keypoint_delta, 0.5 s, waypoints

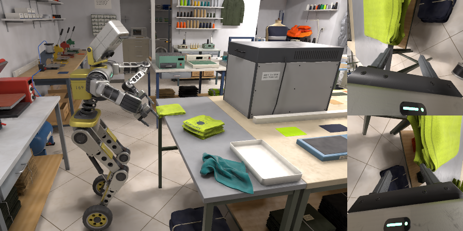R -129 624 1440, 60 74 31, 73 -66 17, 76. L -169 590 1601, 69 72 -6, -72 68 -15, 76. Base. Camera 1457, 1 38 93, 100 -2 0

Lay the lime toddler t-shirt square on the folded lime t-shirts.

R485545478570459531523404520 L486546501569461499525409489
